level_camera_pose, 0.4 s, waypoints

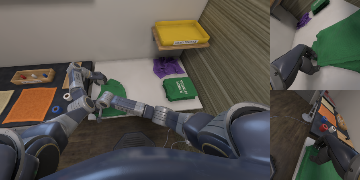R -264 679 205, 0 100 0, -100 0 7, 31, tips 15 24 125, 21 70 125, 4 70 125, -12 71 122, -28 73 109. L -279 682 451, 0 100 0, -93 0 -36, 31, tips 15 -24 124, 21 -70 125, 4 -70 125, -12 -71 121, -28 -72 109. Base. Head -6 60. Camera 1536, 0 87 50, 100 0 0
R434670301500600500400500507031t500500500i500500500m500500500r500500500l500500500 L430670363500600500407500464031t500500500i500500500m500500500r500500500l500500500 B500500500 E500500

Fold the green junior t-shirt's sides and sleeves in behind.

R433677301500600500400500507032l500499500 L430678363500600500407500464030i500501500m500501500r500501500l500499501
